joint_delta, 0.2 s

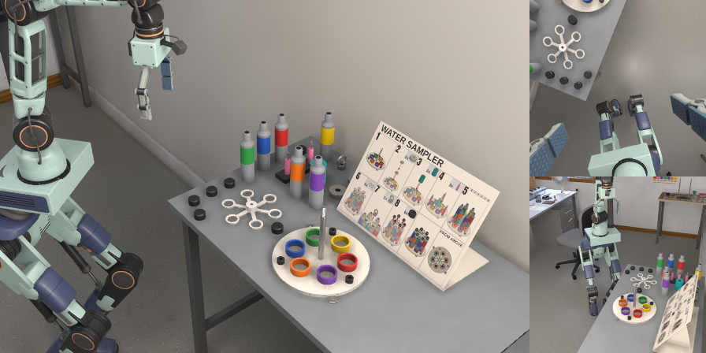R joints -30 5 -41 79 3 97 -11, 429 -56 463, 0 0 -100, 0 -100 0, 138. Torso joints 293. Base. Camera 991 -1351 1264, -18 79 -59, 98 22 0

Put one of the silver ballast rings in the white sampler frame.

R501501500499502500500500 B528466543
